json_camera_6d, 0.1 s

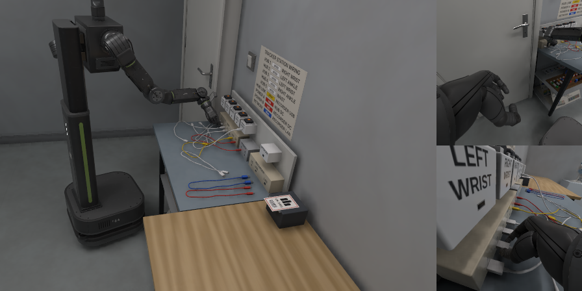R 6 -129 1877, 45 72 52, 21 48 -85, 6, tips 14 27 104, 13 53 106, 5 38 52, -8 36 47, -19 35 42. L -614 -505 2099, 8 100 -1, -95 7 -32, 15, tips 14 -20 90, 14 -58 91, 6 -37 62, -8 -34 56, -18 -33 50. Base. Camera 843, 10 -86 -49
{"right": {"position": [0.006, -0.129, 1.877], "rotation": [0.865, -0.497, -0.064, 0.211, 0.478, -0.853], "gripper": 0.006, "thumb": [0.014, 0.027, 0.104], "index": [0.013, 0.053, 0.106], "middle": [0.005, 0.038, 0.052], "ring": [-0.008, 0.036, 0.047], "little": [-0.019, 0.035, 0.042]}, "left": {"position": [-0.614, -0.505, 2.099], "rotation": [0.314, -0.032, -0.949, -0.946, 0.073, -0.316], "gripper": 0.015, "thumb": [0.014, -0.020, 0.090], "index": [0.014, -0.058, 0.091], "middle": [0.006, -0.037, 0.062], "ring": [-0.008, -0.034, 0.056], "little": [-0.018, -0.033, 0.050]}, "base": [0.000, 0.000, 0.000]}

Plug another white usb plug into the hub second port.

{"right": {"position": [0.005, -0.129, 1.877], "rotation": [0.866, -0.496, -0.065, 0.210, 0.478, -0.853], "gripper": 0.007, "thumb": [0.015, 0.026, 0.103], "index": [0.013, 0.055, 0.105], "middle": [0.005, 0.038, 0.052], "ring": [-0.009, 0.036, 0.047], "little": [-0.019, 0.035, 0.042]}, "left": {"position": [-0.614, -0.504, 2.099], "rotation": [0.315, -0.032, -0.949, -0.946, 0.073, -0.316], "gripper": 0.015, "thumb": [0.015, -0.020, 0.090], "index": [0.014, -0.059, 0.092], "middle": [0.006, -0.037, 0.061], "ring": [-0.008, -0.034, 0.056], "little": [-0.018, -0.033, 0.050]}, "base": [0.000, 0.000, 0.000]}
